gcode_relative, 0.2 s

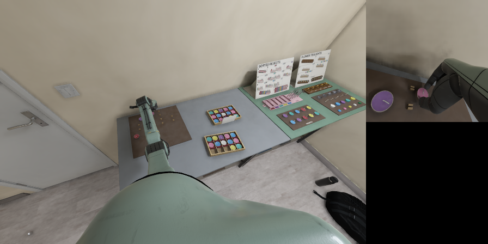R 836 -18 888, 2 -1 -100, 92 -38 2, 12, tips 19 35 149, 21 79 150, 8 53 90, -13 48 79. Base. Head -20 52. Camera 101 -26 1635, 58 -21 -79, -34 -94 0

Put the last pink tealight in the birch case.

G91 G1 X-0.2 Y0.1 Z-0.3 A0.0 B0.0 C0.0 S8.3
M100 (thumb) 0.0 4.0 0.0
M100 (index) 0.1 -3.2 0.0
